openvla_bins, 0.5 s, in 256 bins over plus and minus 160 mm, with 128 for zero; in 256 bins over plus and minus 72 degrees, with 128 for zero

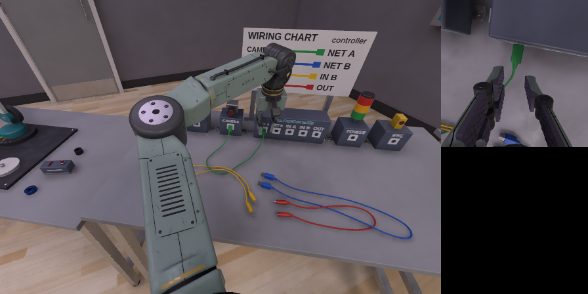R 161 -71 716, 4 65 76, 100 -4 -1, 27. Base. Camera 505, 0 -76 -65

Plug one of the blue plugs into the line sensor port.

125 181 62 139 98 74 57 128 128 128
